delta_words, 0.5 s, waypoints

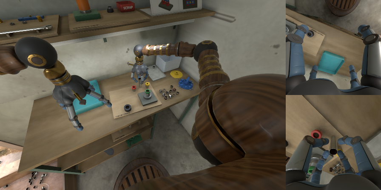R -25 650 713, 0 100 0, 95 0 32, 47, tips 0 -33 179, 34 0 179, 0 34 179, -34 0 179. L -277 428 281, 4 100 4, 4 4 -100, 195, tips 0 110 179, 110 0 179, 0 -110 179, -110 0 179. Camera 755, 0 77 63, 100 0 0

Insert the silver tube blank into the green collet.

R down 16 tipaway 0 close 39t500514500i486500499m500484500r513500500 L near 1 tipaway 0
